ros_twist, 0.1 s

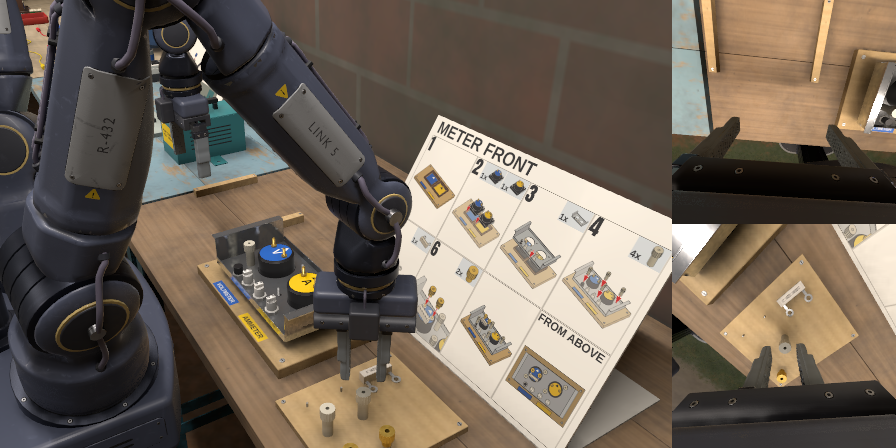R 338 -308 83, 0 0 -100, 81 -58 0, 31. L 335 237 151, 1 0 -100, 1 -100 0, 110. Base. Camera 15 -777 595, 45 74 -49, 85 -52 0

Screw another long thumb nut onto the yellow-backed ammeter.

right_twist: {linear: {x: -0.008, y: -0.013, z: -0.051}, angular: {x: 0.00, y: 0.00, z: 0.00}}
right_gripper: {position: 0.031}
left_twist: {linear: {x: 0.000, y: 0.000, z: 0.000}, angular: {x: 0.00, y: 0.00, z: 0.00}}
left_gripper: {position: 0.110}
cmd_vel: {linear: {x: 0.000, y: 0.000}, angular: {z: 0.00}}
